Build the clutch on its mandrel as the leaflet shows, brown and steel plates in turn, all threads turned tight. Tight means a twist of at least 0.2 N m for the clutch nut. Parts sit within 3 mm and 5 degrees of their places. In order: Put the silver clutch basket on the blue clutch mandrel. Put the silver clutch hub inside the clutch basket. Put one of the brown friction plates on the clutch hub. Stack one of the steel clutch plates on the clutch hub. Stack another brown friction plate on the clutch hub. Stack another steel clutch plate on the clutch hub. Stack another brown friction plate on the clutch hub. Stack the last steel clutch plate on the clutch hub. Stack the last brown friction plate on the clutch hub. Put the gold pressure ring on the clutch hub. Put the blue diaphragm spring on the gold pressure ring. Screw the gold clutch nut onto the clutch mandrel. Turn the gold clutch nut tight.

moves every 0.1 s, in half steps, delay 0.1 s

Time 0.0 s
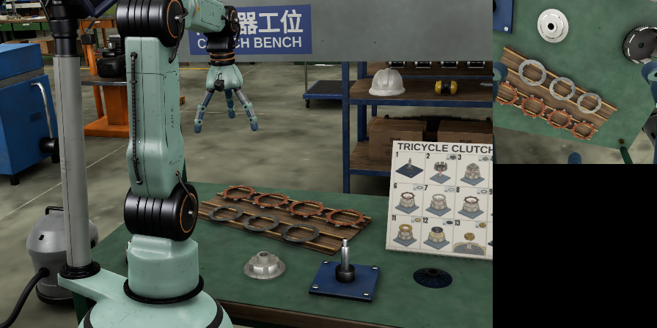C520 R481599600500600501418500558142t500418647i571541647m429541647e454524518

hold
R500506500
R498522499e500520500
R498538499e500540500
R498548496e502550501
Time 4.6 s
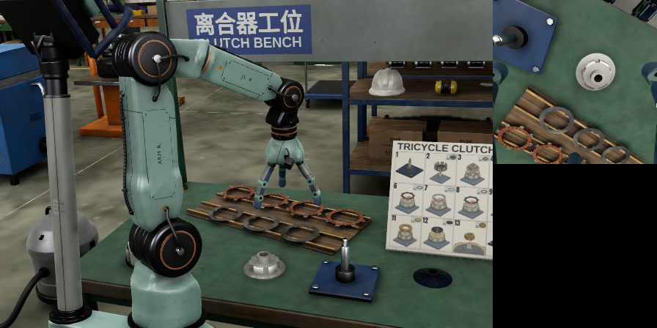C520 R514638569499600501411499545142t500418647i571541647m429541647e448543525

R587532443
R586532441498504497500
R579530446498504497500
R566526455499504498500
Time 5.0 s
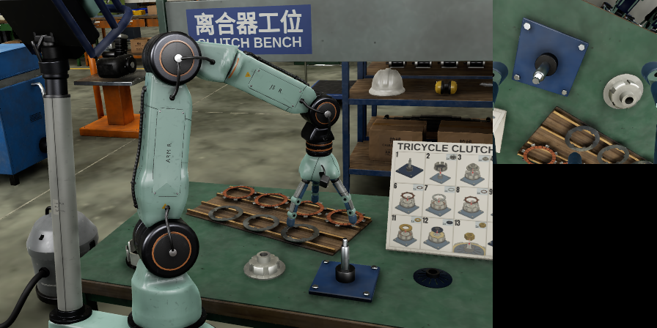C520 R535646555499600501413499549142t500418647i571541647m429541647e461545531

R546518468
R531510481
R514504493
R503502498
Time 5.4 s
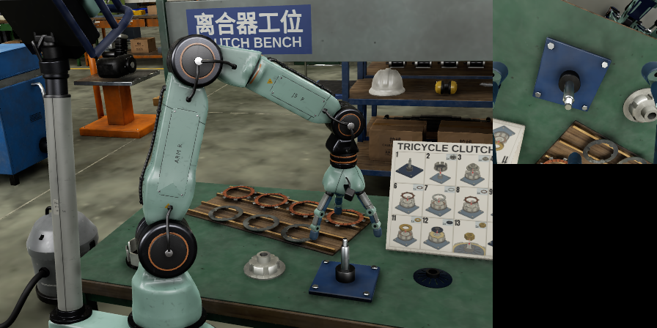C520 R546650548499600501414499551142t500418647i571541647m429541647e470547533

hold
hold
R481504508
R459508518
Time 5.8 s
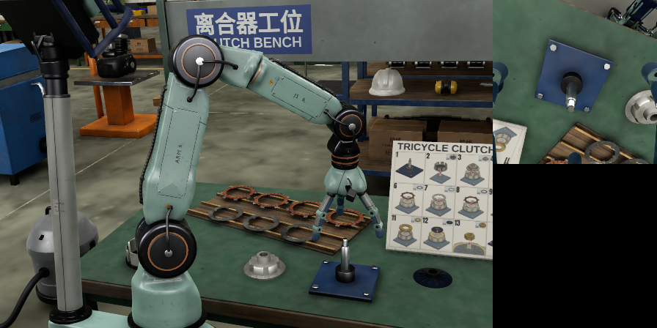C520 R546650547500600500414500551142t500418647i571541647m429541647e471547533

R434514528
R417516537
R406518540
R404520541
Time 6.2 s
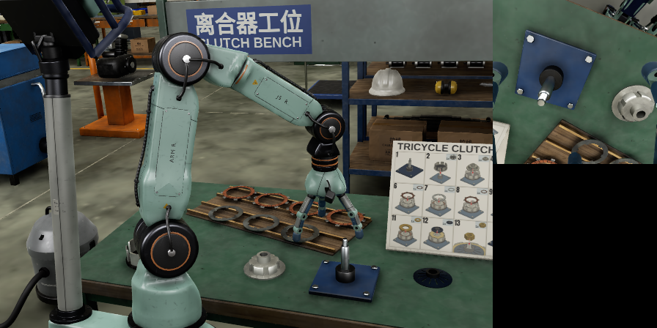C520 R533653553500600500414500551142t500418647i571541647m429541647e462545532

R406520540
R404520541
R406518540
R404518541
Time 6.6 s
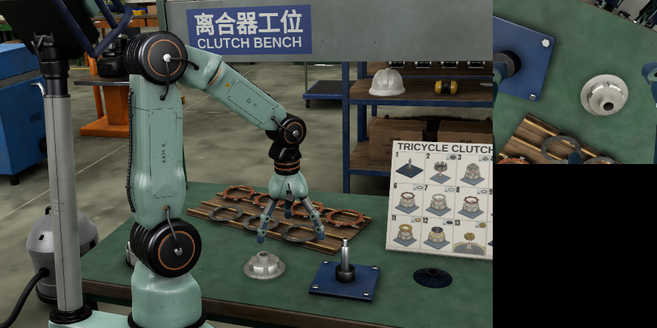C520 R513657562501600500414501551142t500418647i571541647m429541647e451544527

R404520541
R404520541499500503500
R406520542
R406520542501500502500
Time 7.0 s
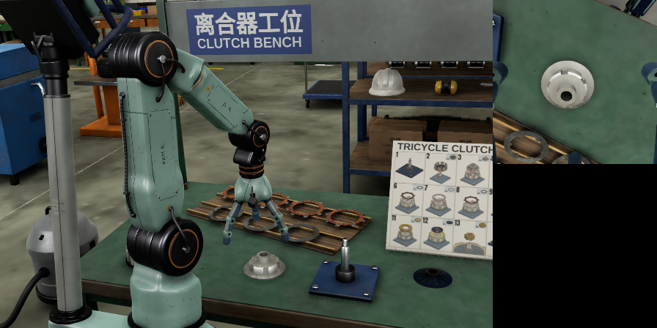C520 R492661571501600500414501551142t500418647i571541647m429541647e447543521

R406520540
R404520541
R406520542
R406520542
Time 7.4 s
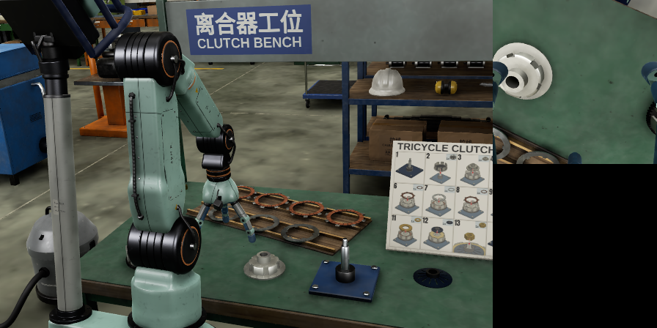C520 R471666580501600500414501551142t500418647i571541647m429541647e451543520

R406520542501500502500
R406520542
R406520542
R404520544
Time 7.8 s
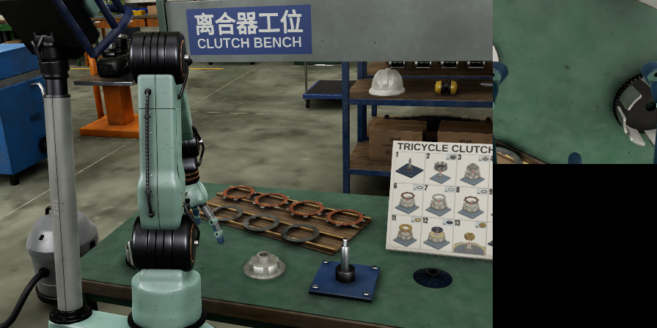C520 R451670589501600500414501551142t500418647i571541647m429541647e454544529

R404520544
R407520541
R415518539
R430514533
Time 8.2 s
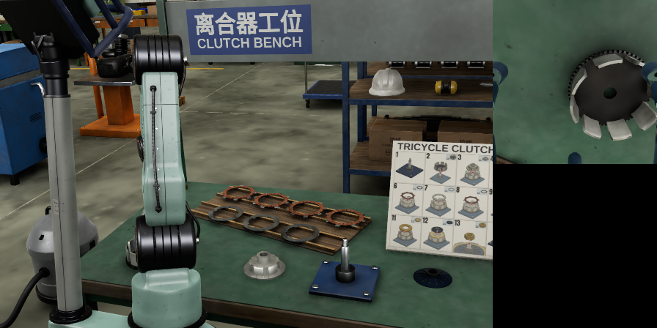C520 R430674598501600500414501551142t500418647i571541647m429541647e450547543

R451510524
R469508514
R486504507
hold
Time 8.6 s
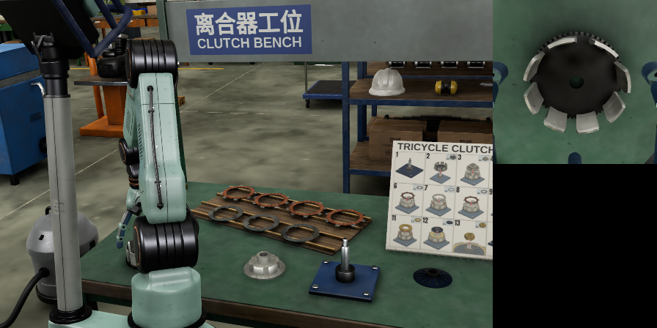C520 R418677603500600500414500551142t500418647i571541647m429541647e445550550

R500500500500500500500
hold
hold
R498510497
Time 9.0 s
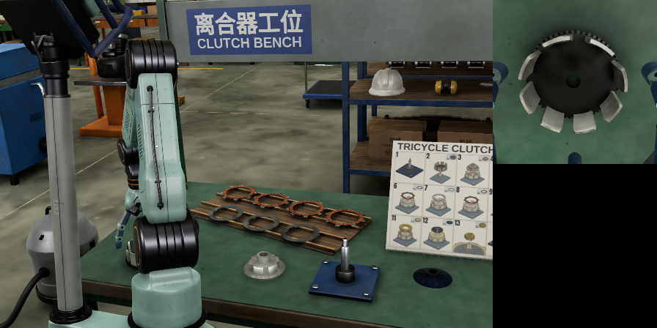C520 R418677603500600500414500551142t500418647i571541647m429541647e445550551

R494520492
R496530493
R499534496
R500530500
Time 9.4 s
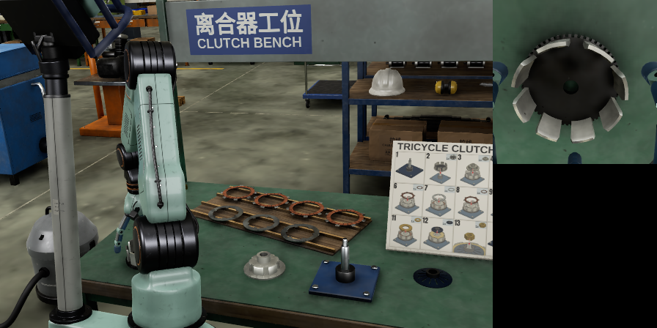C520 R417681602500600500414500551142t500418647i571541647m429541647e444552553

R500522500
hold
hold
hold
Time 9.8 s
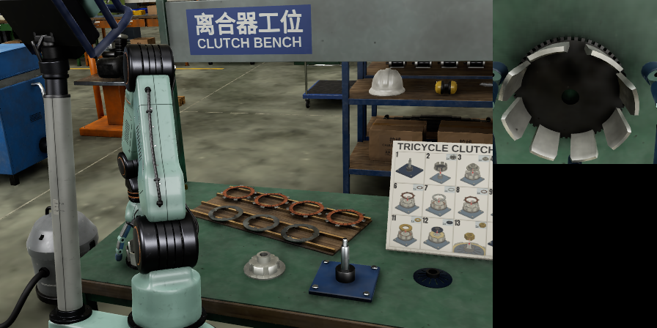C520 R417686602500600500414500551142t500418647i571541647m429541647e443553556

Rt500505500i496498500m504498500
hold
Rt500504500i496498500m504498500
Rt500503500i497498500m503498500
Rt500503500i496498500m504498500
Rt500498500i497498500m503498500
Ri497498500m503498500
Ri497498499m503498499
Ri497498499m503498499
Ri497498500m503498500
Rt500501500i495497500m505497500
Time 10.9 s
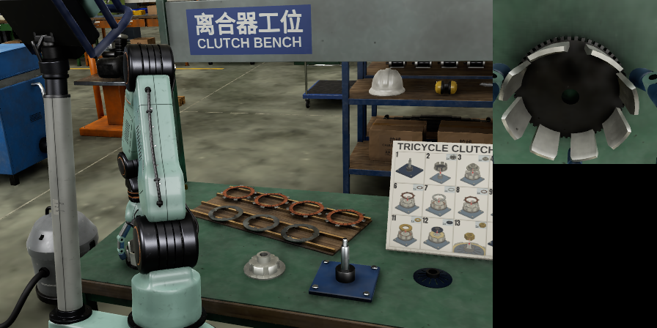C520 R417685602500600500414500551129t500421647i560535647m440535647e443553556

hold
Ri499500500m504498500
Rt500507501i496498501m504498501
Rt500513502i488493501m511494501
Rt500517503i481489501m518490501
Rt500517502i479487500m520488500
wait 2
Rt500515503m520488500
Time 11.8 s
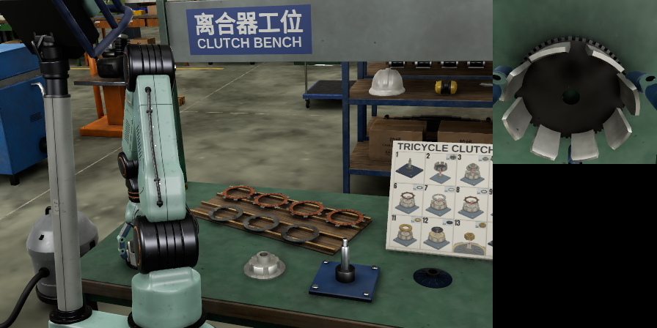C520 R417686602500600500414500551120t500426646i556533647m445532647e443553556

hold
R500490500
R500470500
R504448499i481488500m520489500
R512434497
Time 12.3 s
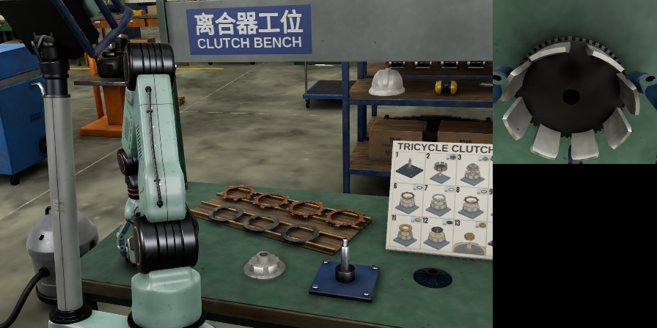C520 R417682602500600500414500551120t500426646i556533647m445533647e443552554

R525426490
R537430487500502500500
R554444480
R572456475499504498500
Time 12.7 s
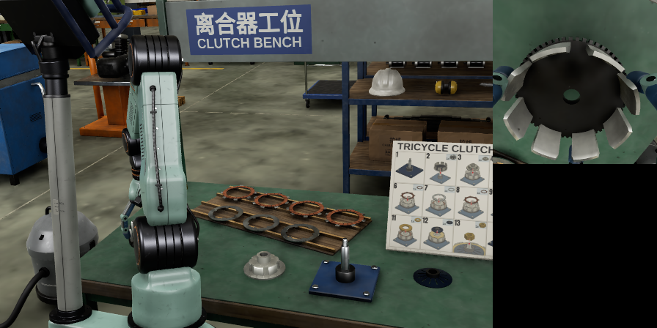C520 R424668600499600501414499552120t500426647i556534646m445533647e449547542

R586464470
R596472466500504500500
R602474465500506500500
R603476464499506498500i480488500
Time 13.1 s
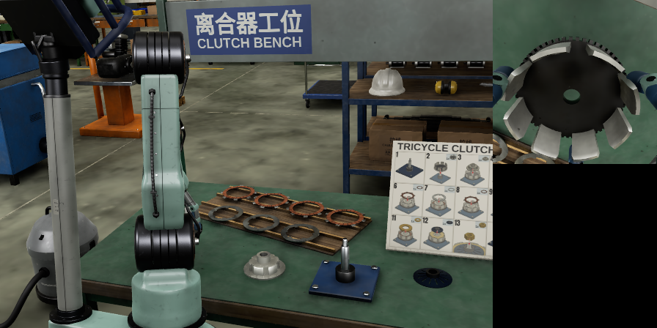C520 R443661593499600501416498554120t500426647i556534646m446533647e454544528

R605476465
R605476465499506498500
R605474465499508498500
R602474465498506497500
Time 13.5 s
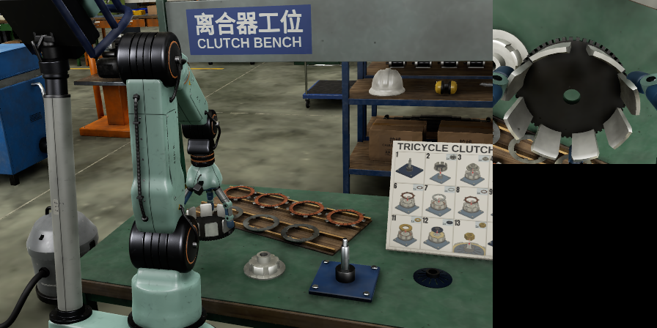C520 R466657585498600501418498558120t500427647i556534646m445533647e451543517

R605474465498506497500
R607476466501506497500
R607476466501506497500
R606478464498506497500
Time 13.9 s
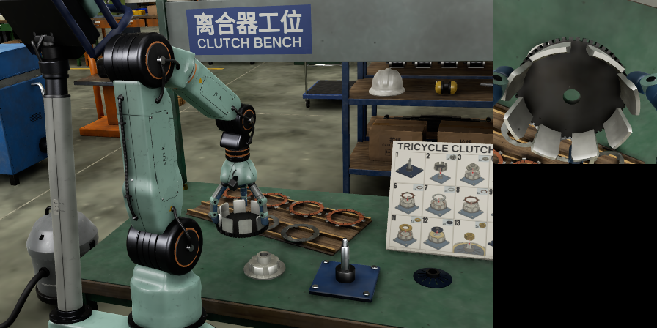C520 R488652577498600501421498561120t500427647i556534646m445533647e446543517

R606482464498506497500
R607488466
R609492465498504497500i480489500m520489500
R607494466498504497500
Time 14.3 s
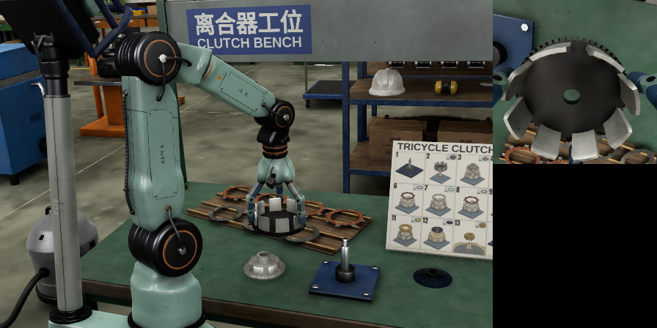C520 R511649570499600501423498564120t500427647i556534646m445533647e449543525

R609496465499504498500
R609496465499504498500
R603498466
R590502473
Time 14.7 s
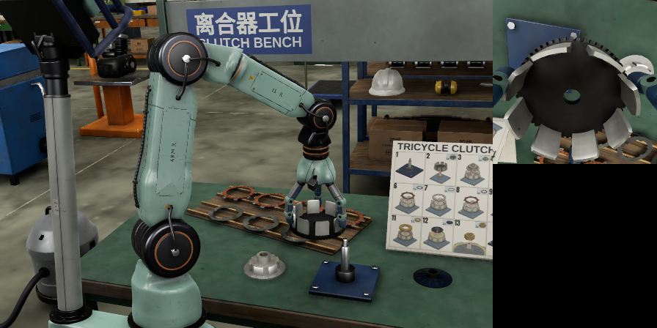C520 R532649563499600501425498566120t500427647i556534646m445533647e462546532

R567510478
R541516486
R518512495
R504504499m520490500
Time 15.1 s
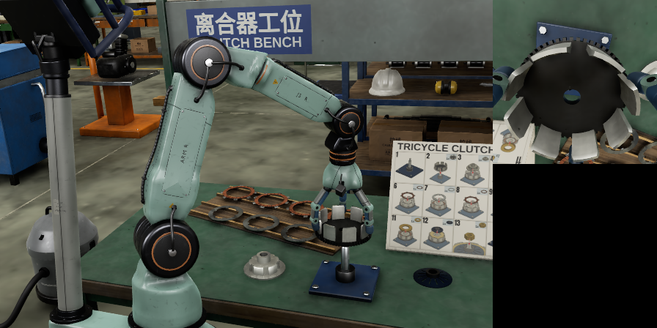C520 R547652558499600500425499566120t500427647i556534646m445533647e473549535

hold
R499496498
hold
hold
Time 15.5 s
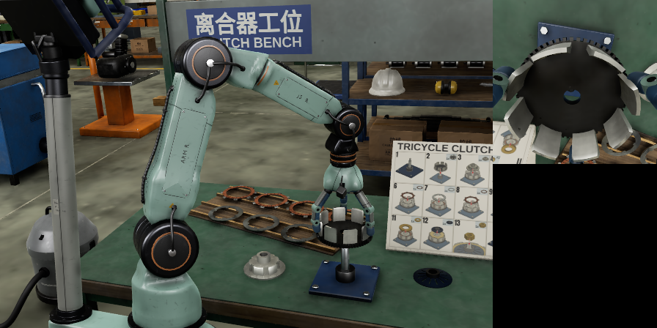C520 R547653558500600500425500566120t500427647i556534646m445534647e474549536

R502502499
R503512501
R502518499
R500518500
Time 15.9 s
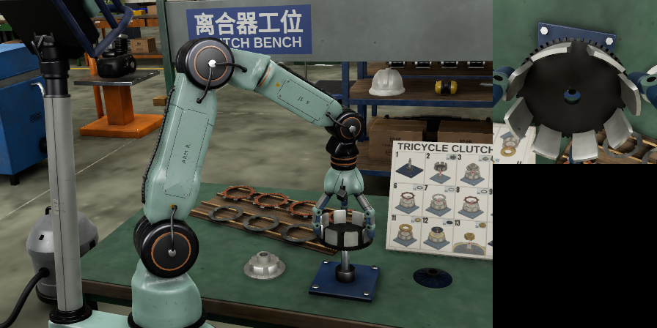C520 R547655558500600500425500566120t500427647i556534646m446534647e475549536

R500518500
R500520500
R500522500
R497524499500502500500
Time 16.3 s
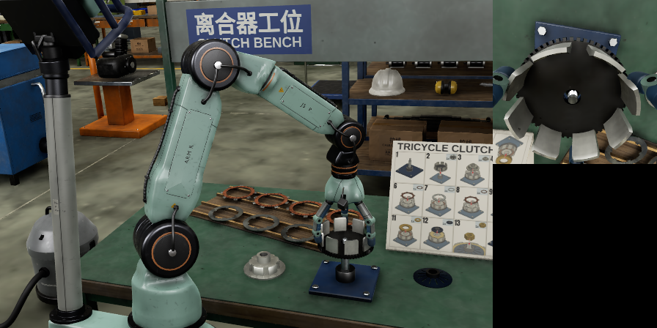C520 R548661557500600500425500566120t500427647i556534646m446534647e477551537

R498532501t501513502i478489501m521489500
R500536500
R500540500
R500538500t501513502m520490500
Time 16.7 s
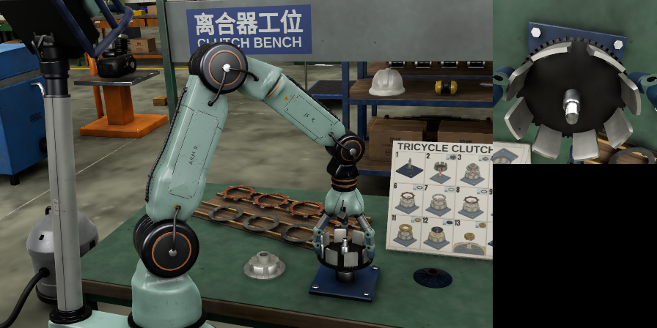C520 R547669557499600500425500567120t500427647i556535647m446534647e481552538

R500530500
R498524501t501510502i484492501m515492501
R498512501t500503501i494497501m505497501
Rt500499500i501500500m499500500
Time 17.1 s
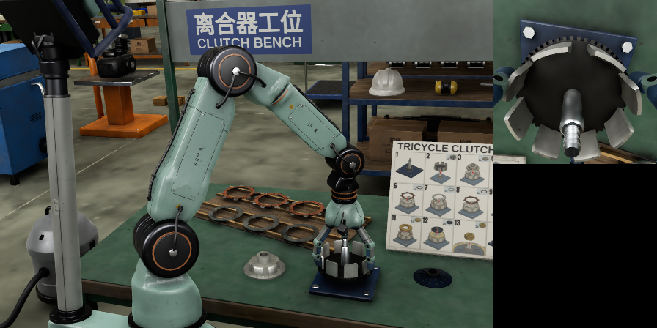C520 R547676557500600500425500566120t500427647i557535647m446535647e485555540

Rt500497500i502502500m497501500
Rt500496500i504502500m496502500
R500502500t500492500i513507500m485507500
Rt500493500i511505500m487506500
Rt500496500i506502500m492503500
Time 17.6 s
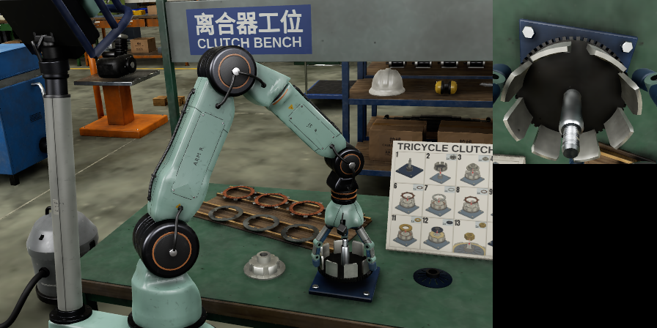C520 R547676558500600500425500567136t500420646i564539647m438538647e485555540

Rt500501500m498499500
Rt500503500
Rt500502500
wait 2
R500494500
R500486500
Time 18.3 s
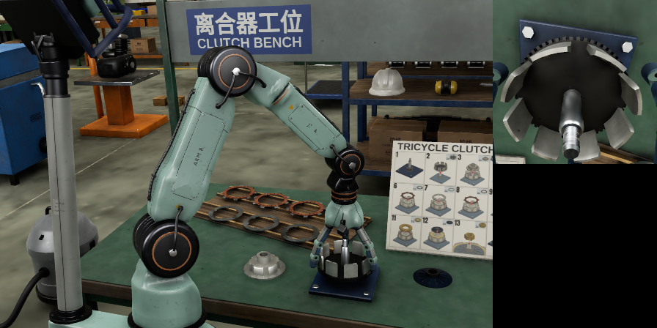C520 R547676557500600500425500567142t500419646i570541647m430540647e485555540

R500476500
R500468500t500506500i495497500m504497500
R500462500t500512500i490494500m510494500
R499460498t500512500i491494500
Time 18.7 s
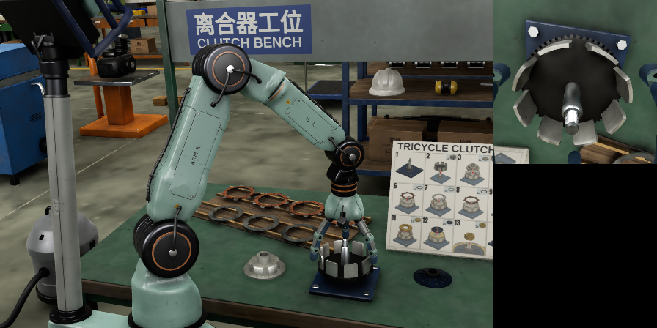C520 R547670557500600500425500567139t500423647i567539647m433538647e483553539

R496458501t500509500i491495499m509495499
R493458505t500506500i491495499m509495499
R486464507t500504500i490494500m509495500
R478470510t500505500i489494500m510494500
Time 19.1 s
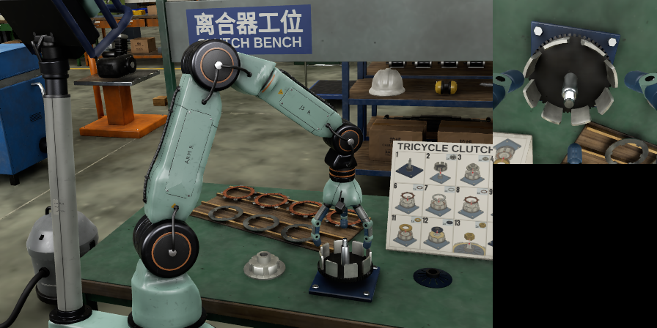C520 R546661558500600500425500567111t500435647i554531646m446531647e477551537

R467478513t500506500i489494500m511494500
R460486515t500508500i490494500m510494500
R456492520t500509500i490494500m510494500
R453498520t500509500i490494500m510494500
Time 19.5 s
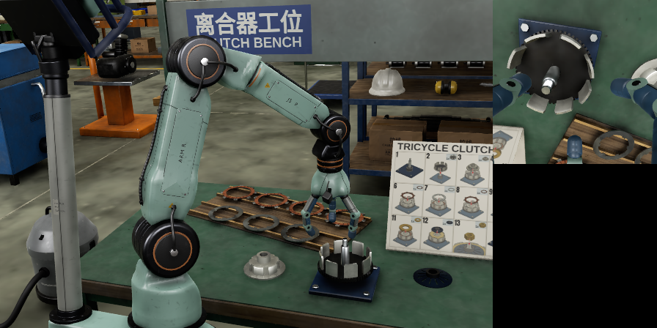C520 R539657561500600500425500567086t500443647i541524647m458524647e470548536

R451500521t500508500i491495500m510495500
R451502521t500509500i496497500m505498500
R450504519t500512500i497498500m504498500
R451504521t500504500i499499500m501499500
